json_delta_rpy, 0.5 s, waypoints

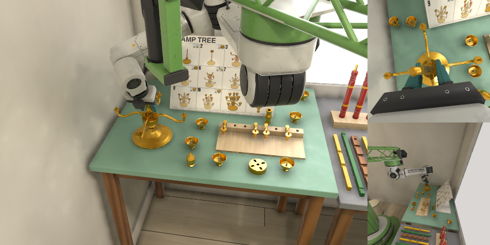R 808 104 134, 41 -35 -84, -65 -76 0, 35. Base. Camera -120 425 765, 73 -36 -59, -47 -88 -4

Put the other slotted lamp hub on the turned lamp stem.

{"arm": {"position": {"x": -16.5, "y": 11.9, "z": 27.9}}}
